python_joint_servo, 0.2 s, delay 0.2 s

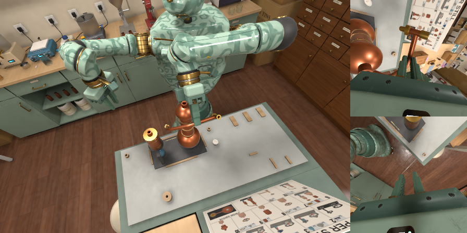R joints 128 52 -94 98 -120 137 -82, 458 -286 345, -1 -1 -100, 98 -21 0, 22. L joints 130 13 -96 88 -132 113 -32, 552 45 375, 56 16 -81, 75 32 58, 11. Torso joints 314. Base. Camera 817 58 804, -54 -16 -83, -9 99 -13
right.servo_j([2.238, 0.908, -1.639, 1.706, -2.102, 2.395, -1.427])
right.gripper.move(0.022)
left.servo_j([2.270, 0.224, -1.667, 1.545, -2.301, 1.976, -0.566])
left.gripper.move(0.011)
torso.move(0.314)
base.move(0.000, 0.000, 0.000)

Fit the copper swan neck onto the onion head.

right.servo_j([2.239, 0.909, -1.639, 1.708, -2.101, 2.396, -1.427])
left.servo_j([2.427, -0.013, -1.643, 1.459, -2.354, 2.100, -0.523])
left.gripper.move(0.000)
